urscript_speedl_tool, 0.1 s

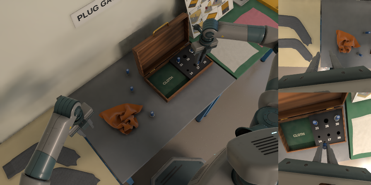R 306 1043 708, 0 100 -1, 93 0 36, 17. L -260 934 277, 1 100 0, 63 0 78, 40. Base. Camera 1176, -3 90 44, 100 3 0

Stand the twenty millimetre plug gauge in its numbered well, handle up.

speedl(in_tool([0.127, 0.163, 0.021, 0.00, 0.00, 0.00]), a=5) # right
rq_move(238) # right
speedl(in_tool([0.000, 0.000, 0.000, 0.00, 0.00, 0.00]), a=5) # left
rq_move(175) # left
set_base([0.000, 0.000, 0.00])
